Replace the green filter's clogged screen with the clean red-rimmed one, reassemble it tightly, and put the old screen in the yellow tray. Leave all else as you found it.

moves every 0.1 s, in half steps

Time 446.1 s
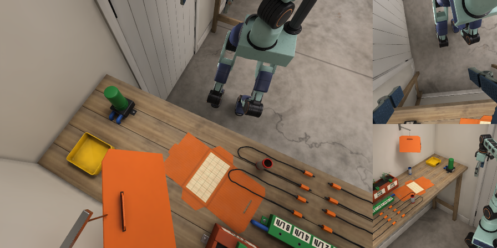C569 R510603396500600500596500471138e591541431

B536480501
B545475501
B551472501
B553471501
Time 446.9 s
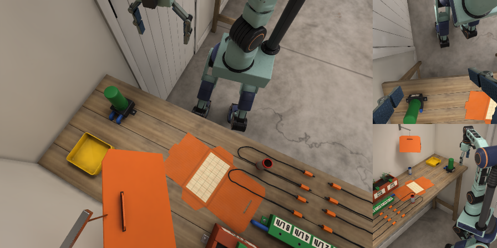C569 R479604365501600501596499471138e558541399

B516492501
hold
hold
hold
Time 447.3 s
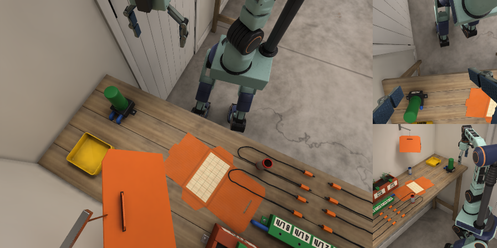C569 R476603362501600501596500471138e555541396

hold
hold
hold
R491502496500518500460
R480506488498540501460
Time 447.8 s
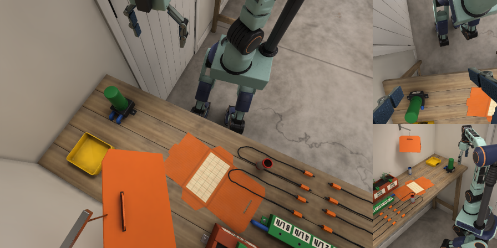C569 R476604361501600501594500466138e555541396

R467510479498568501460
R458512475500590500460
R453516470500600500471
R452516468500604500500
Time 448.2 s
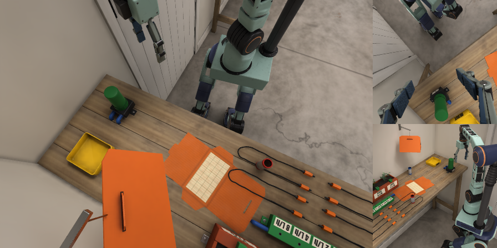C569 R467606356500600501557500418091e547541390

R450514469498606501500
R450516469498604501500
R453516470498604501500
R453514470498602501500
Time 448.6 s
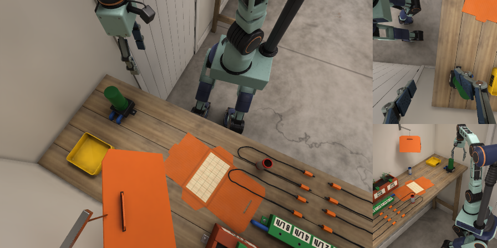C569 R456610349501600500480501402090e536543383

R450514469498604501500
R450516469500606500500
R452516468500604500500
R453514470498602501500
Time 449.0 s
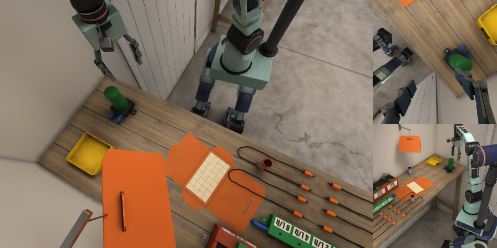C569 R445613342501600501416501445090e525547375

R451514471498604501500
R453516470498602501500
R452516468498602501500
R455514469498600501500
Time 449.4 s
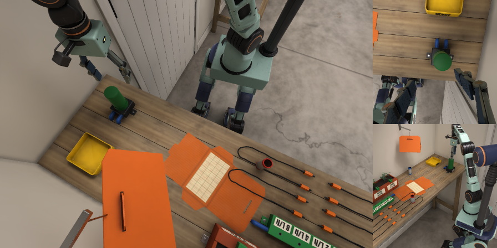C569 R435616335501600500402501520090e516553366

R464512478500578500500
R477506487501552502500
R487502493499526503500
hold
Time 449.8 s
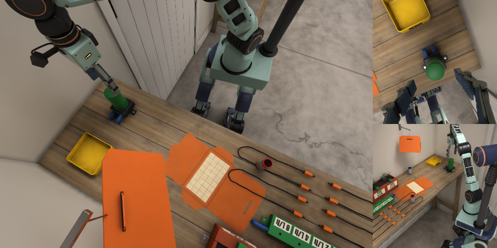C569 R429617332500600500420500559090e511557361

R498500501500500500500
R501500502
R500504500500500500478
R500520500e501496506
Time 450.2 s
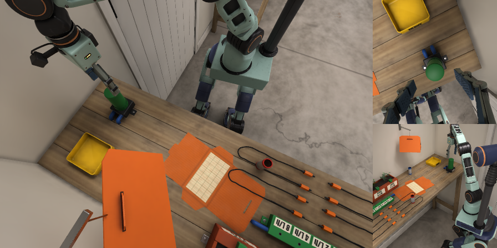C569 R429618332500600500420500560090e511557361

R500542500e501496506
R498564501
R499578498
R499572498
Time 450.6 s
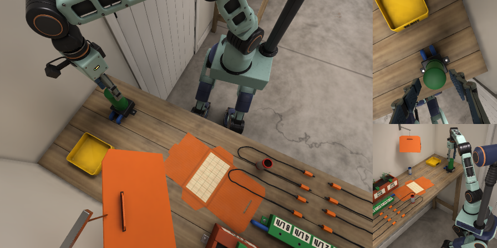C569 R429628332500600500420500560068e511557361

R500552500
R500526500
hold
hold
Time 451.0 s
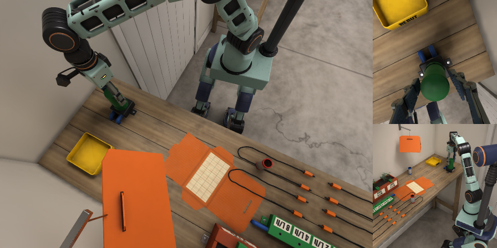C569 R429638332500600500420500560068e511557361

hold
hold
R501500502500500500474
hold
R500500500
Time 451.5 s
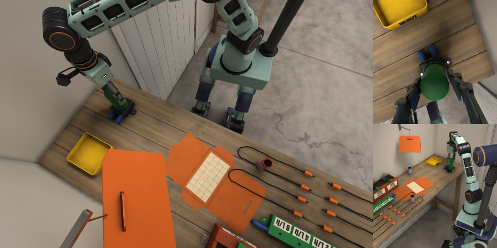C569 R429638332500600500420500560053e511557361

hold
hold
hold
R499500498500494500500
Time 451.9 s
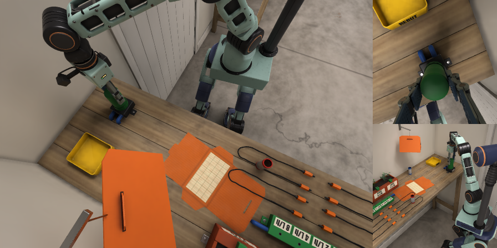C569 R429638332500600500420500560050e511557361

R499500498500484500500
R499500498500466500500
R499500498500446500500
R499500498501424502500
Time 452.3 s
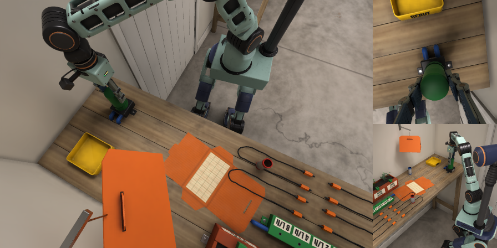C569 R429638332500600500406500533050e510557362

R499500498501404502500
R499500498501390502500
R501498497501386502500
R502498499501386502500
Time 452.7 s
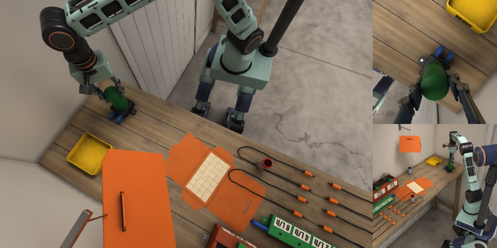C569 R429638332500600500412501453050e509557365

R502498499501384502500
R502498499498386501500
R502498499498388501500
R503498501500386500500
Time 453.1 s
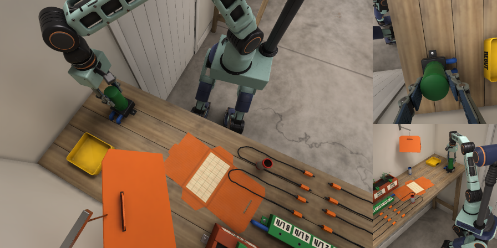C569 R428638332500600500479500402050e507557368

R503498501500386500500e492498524
R503498501500386500500
R503498501500386500500
R504496503500386500500
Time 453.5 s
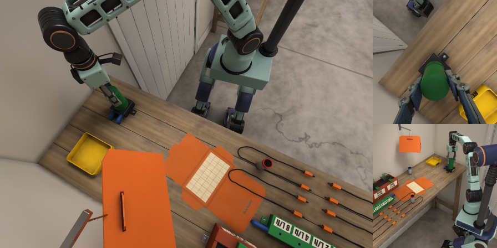C569 R428637331500600500561500421050e505557372

R504496503500386500500
R504496503501388502500
R502496504501386502500
R502496504501388502500
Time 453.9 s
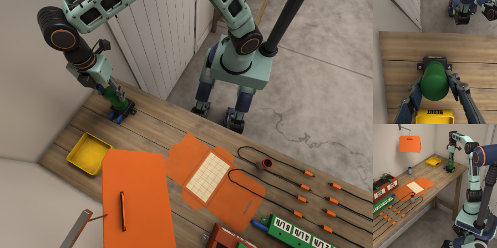C569 R429637331501600500600499495050e503557376

R502496504501388502500
R502496504501388502500e491502522
R502496504499386503500
R500496504499388503500
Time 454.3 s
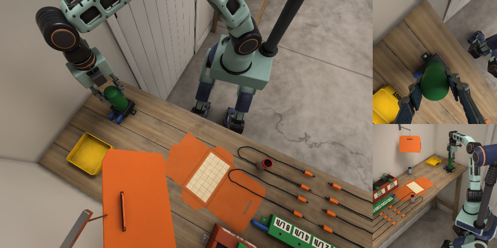C569 R429637331501600500569499572050e501558380

R500494504499386503500
R499494503499398503500
R499494503497418504500
R499494503497444504500
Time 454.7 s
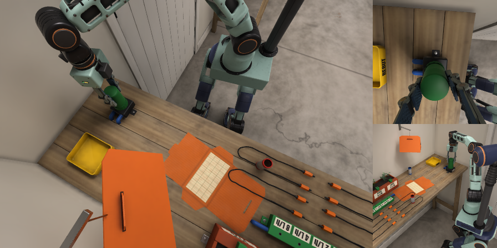C569 R429637331501600501507499600050e499559383

hold
R499496503498496501500
R499496503498500501500
hold
hold
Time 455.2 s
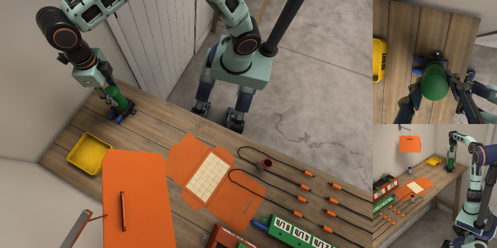C569 R429637331500600501501499600050e499559383

R498496501498502501511
hold
hold
R502500499
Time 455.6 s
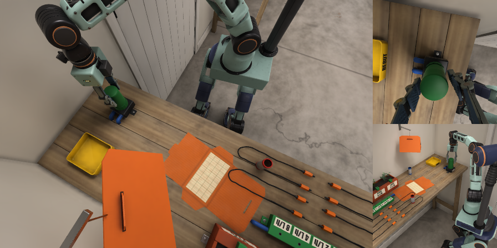C569 R429636332500600500501500600061e499559383

R502500499500518500500
R500500500500552500500
R500502500499582498500
R500502500499600498500
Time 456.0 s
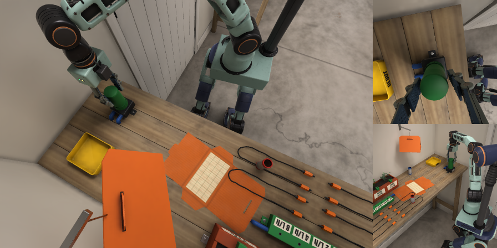C569 R429637332500600500536500593061e500558382

R500500500500608500500
R500500500500612500500e507498487
R500500500499614498500
R498500501499612498500
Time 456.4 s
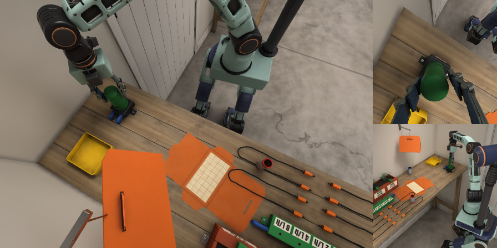C569 R429637332500600500597500525061e502557379

R500500500499612498500
R500500500500612500500
R500500500500612500500
R502500499499612498500
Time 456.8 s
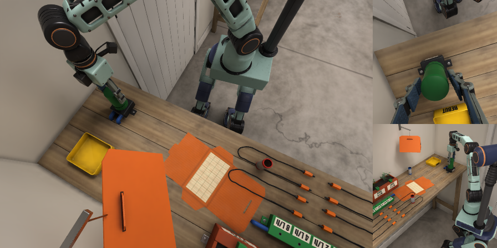C569 R429637332500600500583500444061e505557375

R500502500499612498500
R500500500499612498500
R500500500499612498500
R500500500500614500500
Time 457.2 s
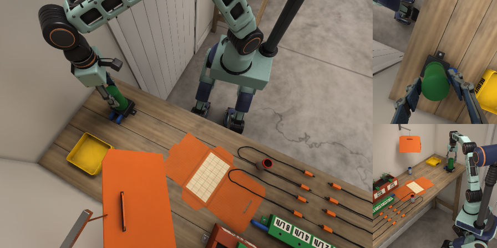C569 R429637332500600500522500402061e506556371

R500502500500612500500
R502500499499612498500e503500489
R500500500499612498500
R498500501500612500500
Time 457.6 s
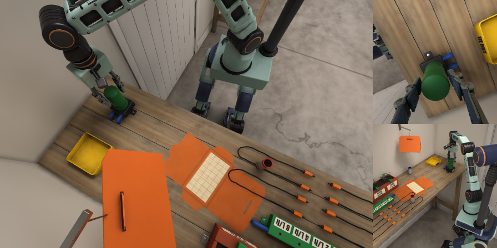C569 R429637332500600500433500426061e508556368

R500500500500612500500
R500500500499614498500
R500502500499612498500
R500502500500612500500
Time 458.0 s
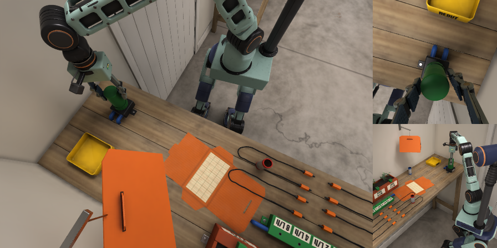C569 R429637332500600500400500492061e509557364

R500500500500606500500
R500500500500592500500
R500500500500566500500
R500500500500530500500
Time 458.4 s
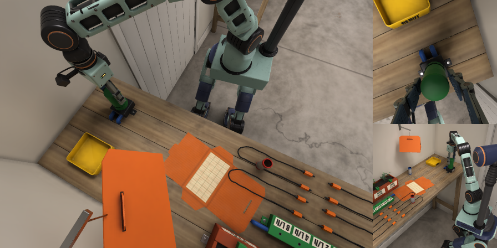C569 R429637332500600500419500559061e511557360

hold
hold
hold
R500500500500500500480
hold
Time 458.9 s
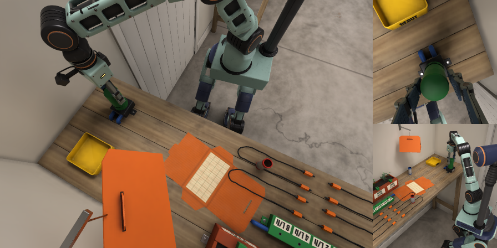C569 R429637332500600500419500559056e511558360

hold
hold
hold
hold
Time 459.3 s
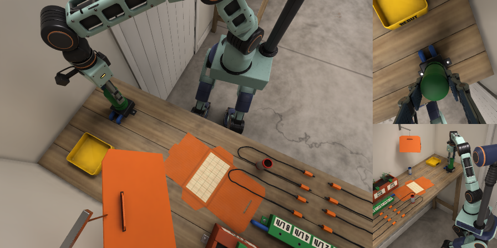C569 R429637332500600500419500559050e511558360

R500500500500486500500
R500500500500464500500
R499500498501436502500
R499500498501406502500e493496522
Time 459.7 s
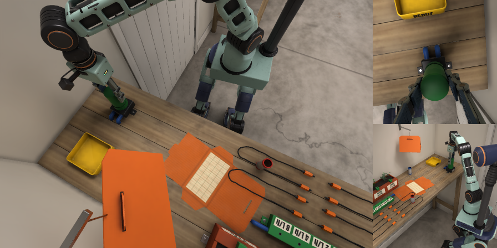C569 R429637332500600500406500535050e510557361

R499500498501390502500
R499498498501386502500
R499498498501384502500
R500498500499384503500
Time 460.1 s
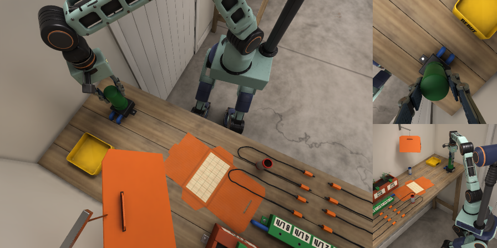C569 R429637332500600500418501443050e508557366

R502498499498382501500
R502498499498382501500
R502498499498384501500
R502498499498384501500
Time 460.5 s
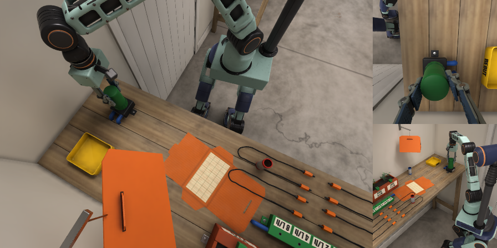C569 R429637332501600500482501402050e507557369

R502496499498384501500
R500496500498384501500
R500496500498384501500
R500496500499382503500e490498525
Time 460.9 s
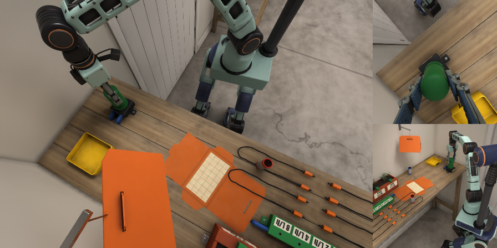C569 R429637331501600500565500424050e505557372

R500496500499384503500
R500496500500384500500
R500494500501384502500
R500494500499384503500
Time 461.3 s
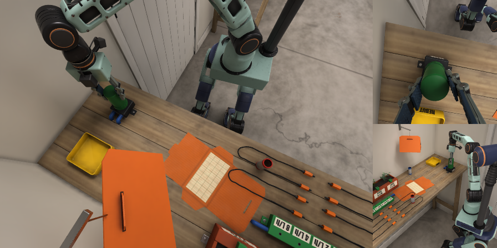C569 R429636331501600500599499512050e502557377

R498494501499382503500
R498494501499382503500
R498494501499382503500
R498494501499384503500
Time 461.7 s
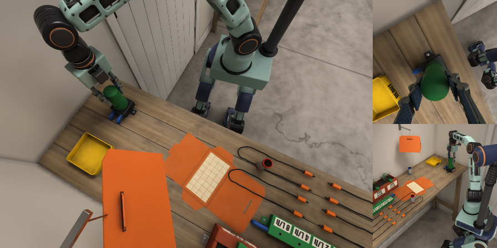C569 R429636331501600501552499585050e500558380

R498494501499396503500
R498494501497418504500
R497494499497446504500
R497494499499476503500
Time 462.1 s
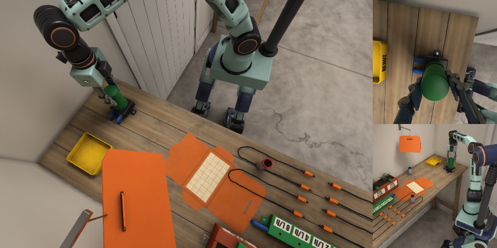C569 R429636331501600501504499600050e499559383

hold
hold
R497494499498500501511
hold
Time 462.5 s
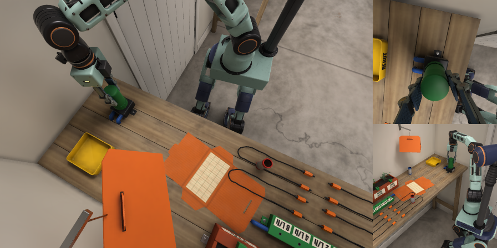C569 R428636331500600501500499600053e498559383

hold
hold
R501502502500508500500
R501500502500536500500e503498501
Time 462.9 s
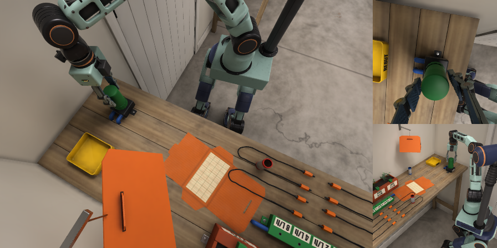C569 R428635331500600500506500600061e499559383

R500500500500568500500
R500502500500592500500
R502502499500606500500
R500500500499612498500
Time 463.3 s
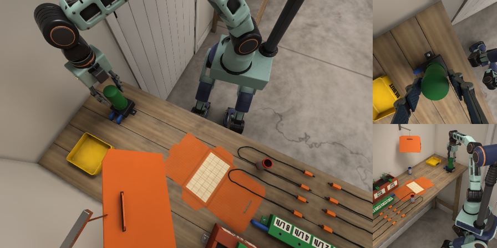C569 R429636331500600500570500571061e501558380

R500500500499614498500
R500500500499612498500
R502500499500612500500
R500502500500612500500
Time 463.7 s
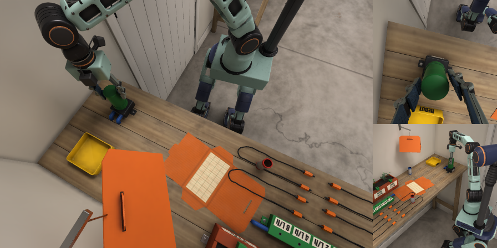C569 R429636331500600500600500493061e503557376

R500502500499612498500
R500500500499612498500e503500489
R500500500500612500500
R500500500500612500500
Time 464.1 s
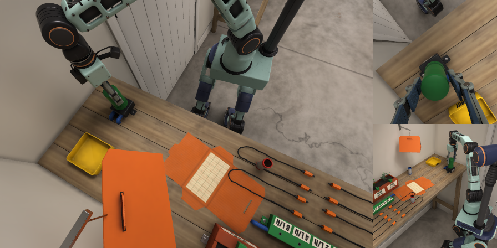C569 R429636332500600500561500421061e505556373

R500500500499612498500
R500500500499614498500
R500500500499614498500
R500500500500610500500
